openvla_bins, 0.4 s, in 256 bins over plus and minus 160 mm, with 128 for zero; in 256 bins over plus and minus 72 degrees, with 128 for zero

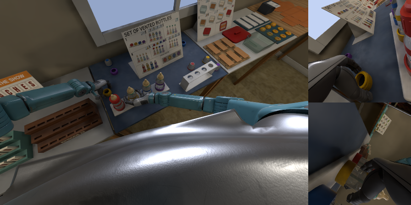R -140 -50 657, -65 -53 54, -74 61 -28, 68, tips 15 5 124, 21 89 126, 4 88 126. L -324 -75 722, 0 42 91, -28 87 -40, 69, tips 16 -5 125, 21 -88 126, 4 -89 125. Base. Camera 645, 0 -42 -91

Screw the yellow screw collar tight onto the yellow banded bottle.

115 118 138 128 128 128 147 128 132 128 128 124 128 128 123 128 128 128 128 128 128 128 183 128 128 128 128 128 128 128 128 128 128 128 128
